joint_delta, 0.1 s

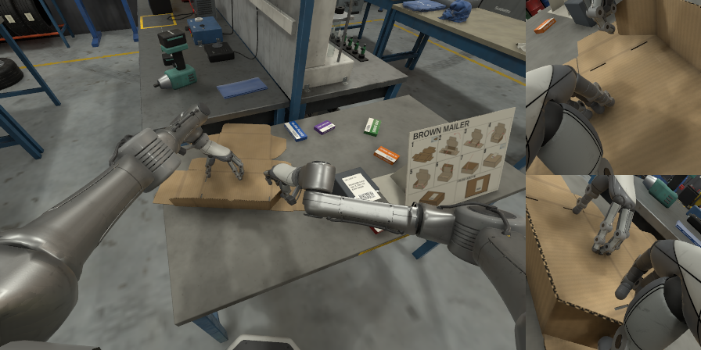R joints 46 37 -75 100 21 -40 48, 623 -12 48, 12 11 -99, 72 68 16, 29, tips 14 19 122, 16 82 124, 6 47 80, -11 44 72. L joints 64 17 -36 15 92 -82 -89, 702 186 17, -19 -6 -98, -4 100 -5, 104, tips 9 12 132, 25 -112 135, 7 -113 135, -11 -113 131. Torso joints 803. Base. Head 3 49. Camera 129 3 698, 65 4 -76, 6 -100 0

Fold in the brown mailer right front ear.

R467448537467415495536499t500501499i499499499m500500500r499500500 L471511486561485504542490t501494502i500500500m499515503r500500500 T499 B500500500
